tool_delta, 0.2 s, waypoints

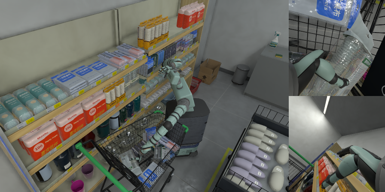R 187 899 1434, -57 65 -51, -48 -76 -44, 81, tips 13 -10 103, 18 89 104, 3 90 105. L -66 1637 1056, -92 23 -32, -24 -97 -3, 57, tips 12 -3 104, 17 -73 105, 4 -73 105. Camera 2261, 2 62 78, 100 -3 0

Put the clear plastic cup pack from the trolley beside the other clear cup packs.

R500500500500500500500t500500500 L499501502500500500489t500502500i501506500m500512500
